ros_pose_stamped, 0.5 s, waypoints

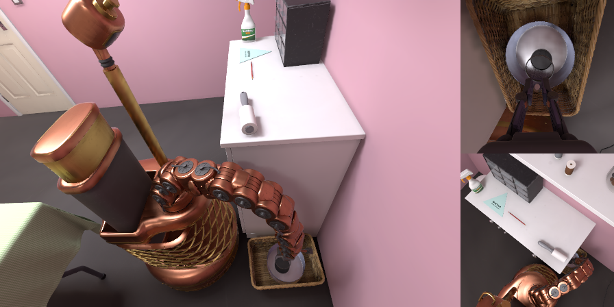R 530 -153 198, -2 11 -99, 2 -99 -11, 16. Camera 409 -482 1323, -12 67 -73, 99 3 -13
pose: {position: {x: 0.5298, y: -0.1528, z: 0.1978}, orientation: {x: -0.999, y: -0.009, z: 0.008, w: 0.053}}
gripper: {position: 0.0159}

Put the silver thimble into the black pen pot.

pose: {position: {x: 0.5245, y: -0.1444, z: 0.1006}, orientation: {x: -0.998, y: -0.009, z: 0.009, w: 0.069}}
gripper: {position: 0.0089}
